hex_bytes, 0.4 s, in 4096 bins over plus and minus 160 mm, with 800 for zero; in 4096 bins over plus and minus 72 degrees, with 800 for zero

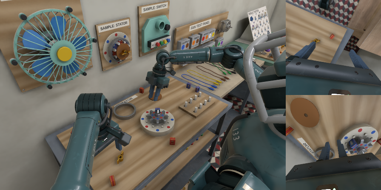R 45 557 743, -20 96 -18, 68 0 -74, 24. L -123 484 334, 0 100 0, -64 0 -77, 110. Base. Camera 642, -1 59 81, 100 1 0

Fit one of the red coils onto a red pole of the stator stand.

95D5458039946A4BBAC7B800800800800800800000800800800
